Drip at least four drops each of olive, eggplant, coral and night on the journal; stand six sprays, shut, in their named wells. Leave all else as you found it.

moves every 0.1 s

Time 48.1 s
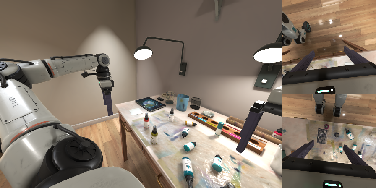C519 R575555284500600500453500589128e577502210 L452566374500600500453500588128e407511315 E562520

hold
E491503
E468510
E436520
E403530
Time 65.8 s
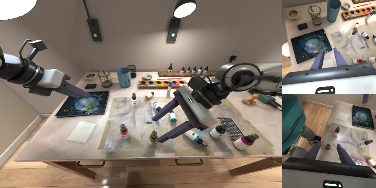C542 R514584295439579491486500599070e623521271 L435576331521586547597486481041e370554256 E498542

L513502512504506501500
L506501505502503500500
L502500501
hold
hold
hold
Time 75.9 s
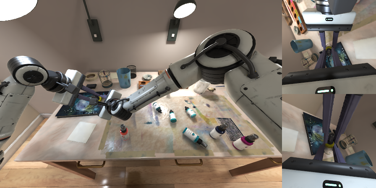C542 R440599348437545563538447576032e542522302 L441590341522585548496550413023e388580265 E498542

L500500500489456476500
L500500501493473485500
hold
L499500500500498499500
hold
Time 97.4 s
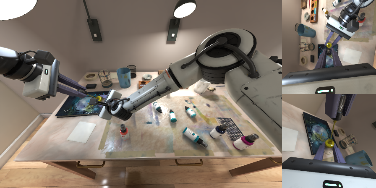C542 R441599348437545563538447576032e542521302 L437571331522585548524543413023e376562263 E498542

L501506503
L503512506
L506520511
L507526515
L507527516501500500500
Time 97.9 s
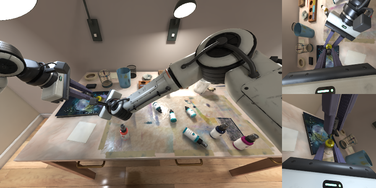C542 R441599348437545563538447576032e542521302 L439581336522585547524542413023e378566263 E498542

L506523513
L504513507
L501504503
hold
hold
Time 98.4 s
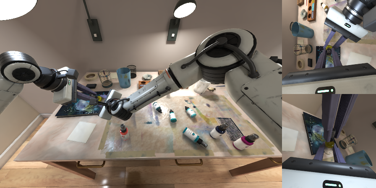C542 R441599348437545563538447576032e542521302 L440586339522585548524543413023e379569263 E498542

L502502501
L503505502
L503508504
L502509505501503502500
L501506503505519511500
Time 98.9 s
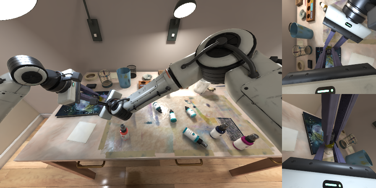C542 R441599348437545563538447576032e542521302 L442589341522585548510547413023e380570263 E498542

L500502501509536521500
L500501500511545526500
L500501500512547527500
L500502500512547527500
L500501500512547527500
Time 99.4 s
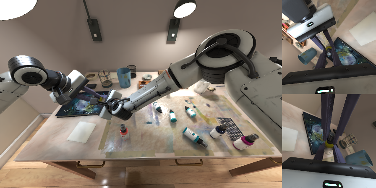C542 R441599348437545563538447576032e542522302 L442589341522585548429548449023e377566262 E498542

L500501501512546527500
L500501501512546527500
L500502501512547527500
L500501500512547527500
L500501500512546527500e496489499
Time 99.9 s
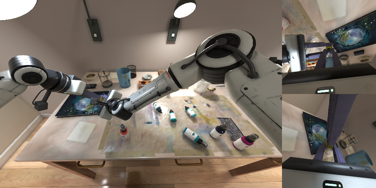C542 R441599348437545563538447576032e542522302 L442589341523585548407505535023e375561262 E498542

L500501500513546527500
L500501501513547527500
L500501501512547527500
L500501501512546527500
L501501500513546527500
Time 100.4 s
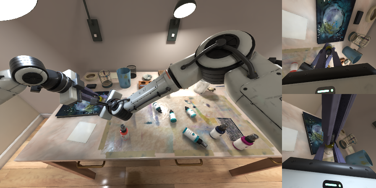C542 R441599348437545563538447576032e542522302 L442590341522585548476457587023e374557261 E498542

L501501500513547527500
L501501500513547527500
L500501500512547527500
L500501500512546526500
L501501501512546526500
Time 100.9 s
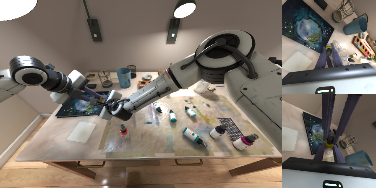C542 R441599348437545563538447576032e542522302 L441590341522585548570452553023e373554261 E498542

L501501500512547527500
L501501500512547526500
L501501500512547526500
L500501500512547526500
L501501500511543524500
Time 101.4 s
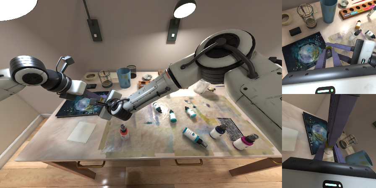C542 R441599348437545563538447576032e542522302 L442590341522585548594494467023e372552260 E498542

L501501500507527515500
hold
L500502500500502501500
hold
hold
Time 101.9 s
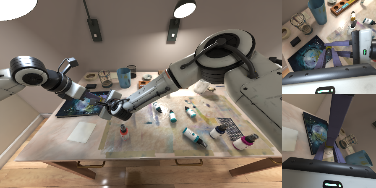C542 R441599348437545563538447576032e541522302 L442590341522585548588505452023e372552260 E498542

L500501500500499500510
L501501500500499500509
hold
hold
L500501500499498498500
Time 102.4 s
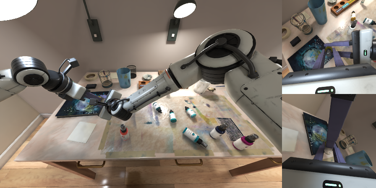C542 R440599348437545563538447576032e542521302 L442590341522585548588505453032e372552261 E498542

L500500500495484490500e499499499
L499499500491466481500
L499499500489456476500
L500500500488454474500
L501500500488453473500
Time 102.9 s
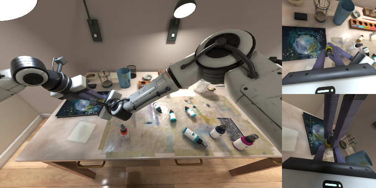C542 R441599348437545563538447576032e542522302 L442590341522585548591465521032e373553261 E498542

L500500500488453473500
L500500500488454474500
L500500500488454474500e501502501
L500500500488453474500
L500499500488453474500
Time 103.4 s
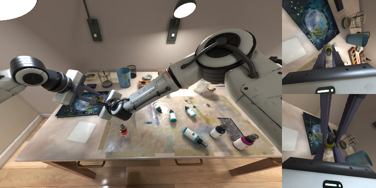C542 R441599348437545563538447576032e542521302 L442590341522585548505450586032e373556261 E498542

L500500500488454474500
L500500500488454474500
L500500499488453473500
L500500500488453473500
L500500500488454474500
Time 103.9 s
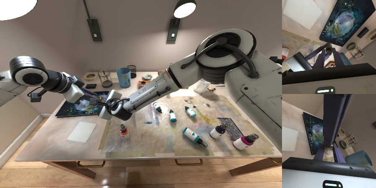C542 R441599348437545563538447576032e542521302 L442590341522585548425483564032e374559261 E498542

L500500500488454474500
L500500500488454473500e503505501
L500500500487454473500
L500500500487453474500
L500500500488453474500
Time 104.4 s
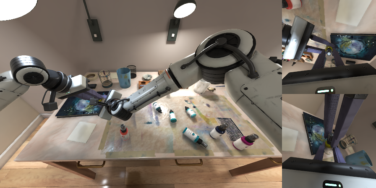C542 R441599348437545563538447576032e542521302 L442590341522585548408535480032e376563262 E498542

L500500500488454474500
L500500500488454474500
L500500500488453474500e503507501
L500500500488453473500
L500500499488454474500
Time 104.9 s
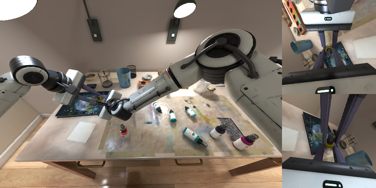C542 R441599348437545563538447576032e542521302 L441590341522585548483552416032e378567263 E498542

L500500500489455475500
L501500500493469483500
L500500500497488493500
hold
L500500500500500500494
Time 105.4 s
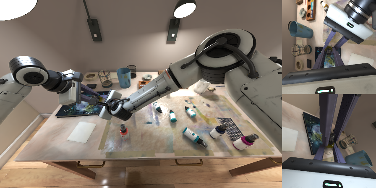C542 R441599348437545563538447576032e542521302 L442590341522585548524543413032e380571263 E498542

hold
hold
L500500500500500500494
hold
L500500500500500500494
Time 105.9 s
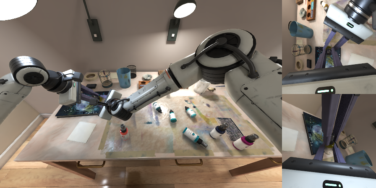C542 R441599348437545563538447576032e542521302 L442590341522585548524543413023e380571263 E498542

hold
hold
hold
hold
L500500500505520511500
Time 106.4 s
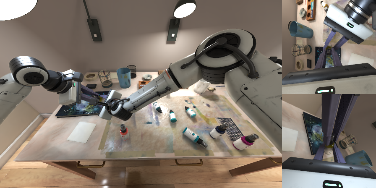C542 R441599348437545563538447576032e542521302 L442590341522585548520544413023e380571263 E498542

L500500500510540522500
L500500500512546526500
L500500500512546526500
L500500500512546526500
L500500500512547526500
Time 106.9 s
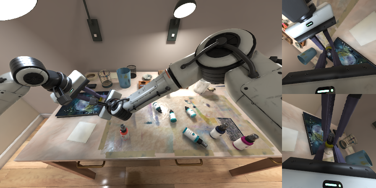C542 R441599348437545563538447576032e542521302 L442590341522585548429548448023e377566262 E498542

L500500500512547527500
L500500500512547527500
L500500500512547526500
L500500500512546526500e496489499
L500500500512546526500
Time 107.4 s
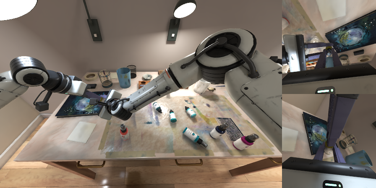C542 R441599348437545563538447576032e542521302 L442590341522585549406504535023e375561261 E498542

L500500500512547527500
L500500500512547527500
L500500500512546526500
L500500500511546526500
L500500500511545526500
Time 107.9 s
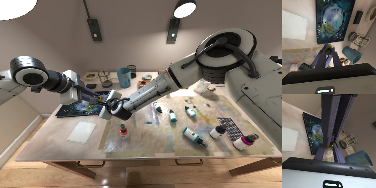C542 R441599348437545563538448576032e542521302 L442590341522585548476457587023e374557261 E498542

L501500500509537521500
L500500500507528516500
L500500500506524514500
R500500500501500499500 L500500500506523513500
R500500500 L500500500506523513500
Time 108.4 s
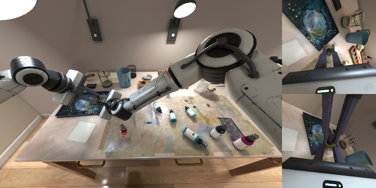C542 R441599348437545563538447576032e542521302 L442590341522585548540447575023e373555261 E498542

L500500499506523514500
L500500499506523514500
L500500500505523513500
R500500500 L500500500498493496500
hold
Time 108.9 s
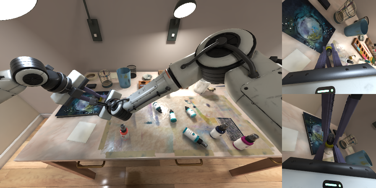C542 R441599347437545563537447576032e542521302 L442590341522585549553448567023e373555260 E498542

hold
hold
hold
L500499500501504503500
L500499500502508505510
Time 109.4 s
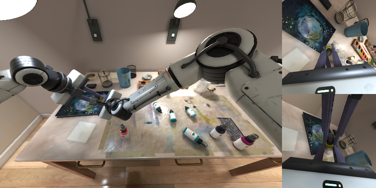C542 R441598348437545564538447575032e542521302 L442590341522585548556448565023e373555261 E498542

R500501500500500500500 L500500499502507504509
hold
hold
hold
hold
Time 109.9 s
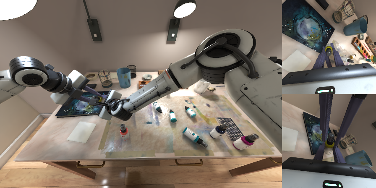C542 R441599348437545563538447576032e542521302 L442590341522585549560449562032e373555260 E498542

R500499500
hold
hold
hold
L496487493500500500509
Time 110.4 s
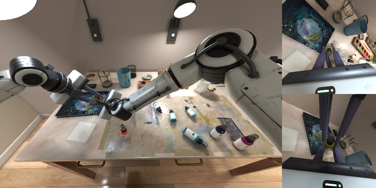C542 R441599348437545563538447576032e542521302 L442589340522585548560449562032e373555260 E498542

L492474486
L491469483499500499500
R501500501500501501500 L492472485500502501500
R506499504499503501500e508505503 L495482491504515509500
R513498508497505501500e515507505 L499494497507529516500
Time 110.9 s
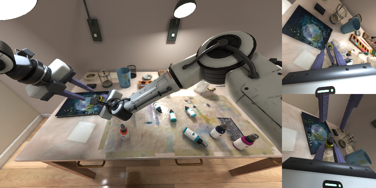C542 R442598349439545565541448575032e543522302 L438576333522585549573452549041e370549256 E498542

R524497515495509503500 L500500500508535520500
R533495521494513504500 L500501501509536520500
R539494525494515504500 L500500500510536520500
R541494526493516504500 L500500500509533519500
R542494527493516505500 L500500500506521512500
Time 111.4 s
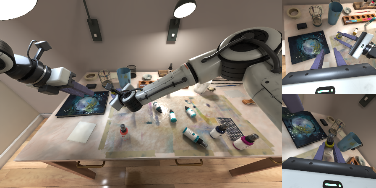C542 R462596361453549573563461567032e554521304 L438576334522585548597482487041e370548256 E498542

R542494527493517505500
R543496526494517505500
R543497526496517505500
R543498526496517506500
R542498526496517506500
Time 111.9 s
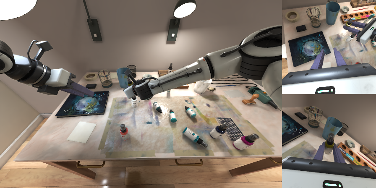C542 R486594376472553580585475546032e565520304 L438576334523585548597483484041e370548256 E498542

R542498526497517505500
R543499526497518505500
R542500525498518506500
R542501525499517506500e509505500
R542502525500517507500e508505500
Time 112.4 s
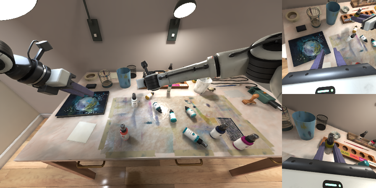C542 R511594392495554584598488513032e573522303 L438576334523585548597483485041e370548256 E498542

R543502525500517507500
R543503525500518506500
R542503525501517506500
R537504523501515505500
R531505522501512504500
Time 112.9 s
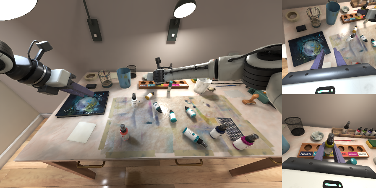C542 R531596404513555583599498486032e575527304 L438576334523585548597483485041e370548256 E498542

R520505521501508503500
R511505518
R505504513500501500500
R502503508
hold
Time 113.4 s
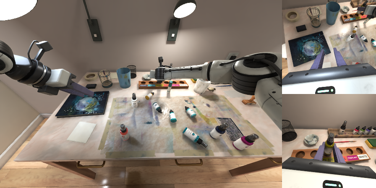C542 R536598411516555582598500480032e572532305 L438576334523585548597483485041e370548256 E498542

hold
hold
hold
hold
hold
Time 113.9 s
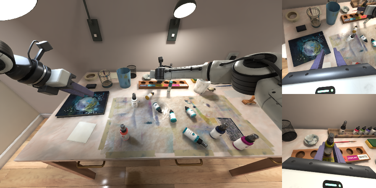C542 R536598411516555582598500481032e572532305 L438576334523585548597483485041e370548256 E498542

hold
R500501500
R500503500
R499505500
R499505500
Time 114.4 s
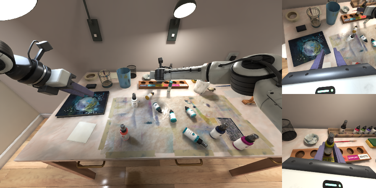C542 R535600411516555582598500481032e572533305 L438576334523585548597483485041e370548256 E498542

R500505500
R500505500
R500505500
R500505500
R500505500
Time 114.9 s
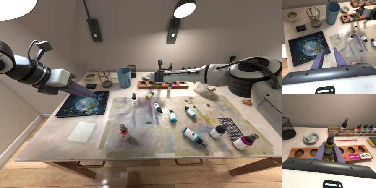C542 R535603411516555582598500481032e571535306 L438576334523585548597483485041e370548256 E498542

R500505500
R500505500
R500505500
R500505500
R500505500
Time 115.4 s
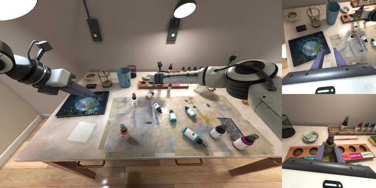C542 R536606411516555582598500481032e571537306 L438576334523585548597483485041e370548256 E498542

R499506500
R499506499
R500505499
hold
R501502500500500500500
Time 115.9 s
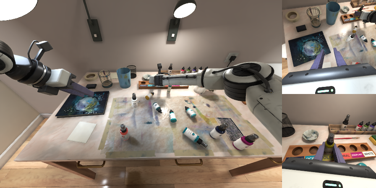C542 R535608411516554582598500481032e570539306 L438576334523585548597483485041e370548256 E498542

hold
hold
hold
hold
hold
